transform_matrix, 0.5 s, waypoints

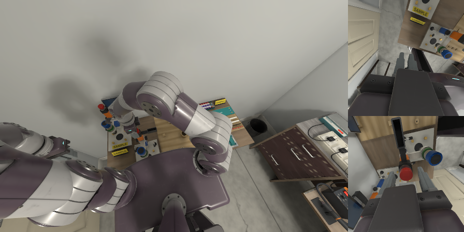R 326 120 317, 0 -1 -100, -100 0 0, 62. L 231 373 416, 1 0 -100, 14 -99 0, 13. Base. Camera 7 -16 926, 50 -14 -86, -27 -96 0
right matrix: 0.002 -1.000 -0.005 0.326 -1.000 -0.002 -0.007 0.120 0.007 0.005 -1.000 0.317; gripper: 0.062
left matrix: 0.990 0.141 0.005 0.231 0.141 -0.990 -0.002 0.373 0.005 0.002 -1.000 0.416; gripper: 0.013
base: 0.000 0.000 0.000

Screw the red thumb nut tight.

right matrix: 0.002 -1.000 -0.004 0.326 -1.000 -0.002 -0.005 0.120 0.005 0.004 -1.000 0.315; gripper: 0.023
left matrix: 0.990 0.140 0.006 0.231 0.140 -0.990 -0.001 0.372 0.006 0.002 -1.000 0.416
